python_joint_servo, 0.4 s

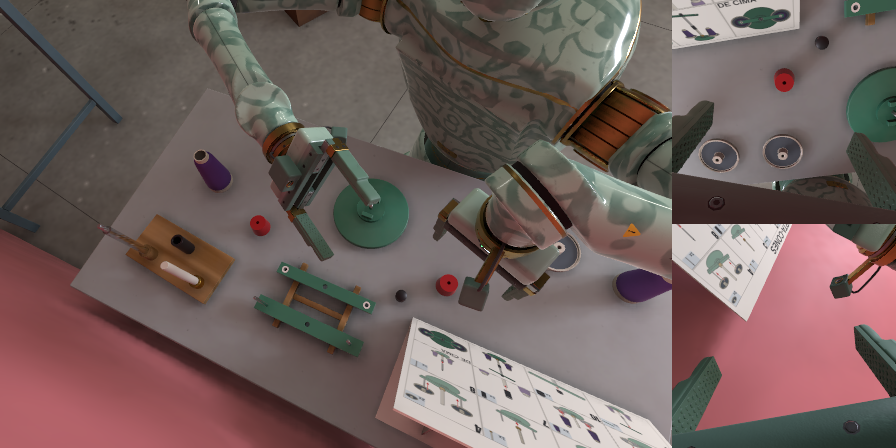R joints 127 36 -96 112 18 4 -45, 560 76 315, 19 98 -3, -58 13 80, 110. L joints 158 52 -105 119 164 -117 105, 453 220 243, 0 0 -100, 0 -100 0, 110. Torso joints 104. Base. Camera 659 215 748, -20 -32 -93, -72 69 -8
right.servo_j([2.218, 0.621, -1.677, 1.947, 0.316, 0.078, -0.789])
right.gripper.move(0.110)
left.servo_j([2.757, 0.901, -1.836, 2.080, 2.859, -2.050, 1.833])
left.gripper.move(0.110)
torso.move(0.104)
base.move(0.000, 0.000, 0.000)

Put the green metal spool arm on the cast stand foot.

right.servo_j([2.194, 0.596, -1.633, 1.905, 0.946, -0.408, -0.546])
left.servo_j([2.759, 0.902, -1.836, 2.079, 2.861, -2.051, 1.833])
